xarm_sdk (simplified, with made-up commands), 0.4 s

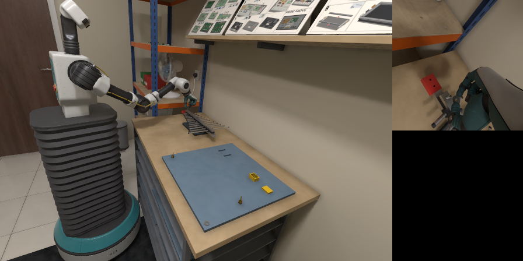R 689 -91 104, -1 0 -100, 96 27 -1, 5, tips 18 32 107, 19 60 108, 7 44 67, -10 42 60, -21 40 54. Base. Camera -132 -1132 542, 60 68 -42, 77 -63 9
arm.set_servo_cartesian([688.8, -91.1, 103.8, -179.6, 0.1, 105.8])
arm.set_gripper_position(46)
arm.move_thumb(18.3, 31.8, 106.7)
arm.move_index(18.6, 59.6, 108.1)
arm.move_middle(6.6, 44.4, 67.5)
arm.move_ring(-10.2, 41.7, 59.9)
arm.move_little(-21.3, 40.5, 54.2)
base.move(0.0, 0.0, 0.0)

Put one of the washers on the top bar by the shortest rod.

arm.set_servo_cartesian([691.7, -78.9, 98.2, -180.2, -0.2, 107.6])
arm.set_gripper_position(0)
arm.move_thumb(17.4, 34.8, 104.8)
arm.move_index(19.5, 54.7, 105.7)
arm.move_middle(6.6, 44.4, 65.3)
arm.move_ring(-10.2, 42.7, 57.5)
arm.move_little(-21.5, 41.5, 52.7)
base.move(-0.1, -0.1, 0.0)
